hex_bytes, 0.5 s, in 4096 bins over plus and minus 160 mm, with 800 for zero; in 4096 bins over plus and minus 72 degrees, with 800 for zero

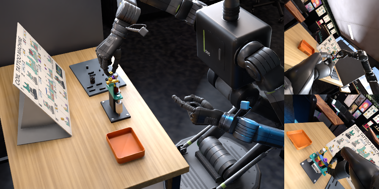R -113 780 1124, 1 100 0, -73 1 -68, 1, tips 14 36 124, 16 60 125, 7 44 65, -10 42 58, -21 41 53. L 168 801 1008, -42 -14 90, 90 2 43, 0, tips 33 -78 95, 29 -110 121, 6 -40 64, -10 -38 59, -22 -38 54. Base. Camera 1798, 0 62 78, 100 0 0

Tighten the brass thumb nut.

7FE80B8007F87FFE39FFF8128497E481B7A07DA80180D7E580780F7EF7F38067EE8008007FB800800800FFF800800800800800800800800800800800800800800800800800800
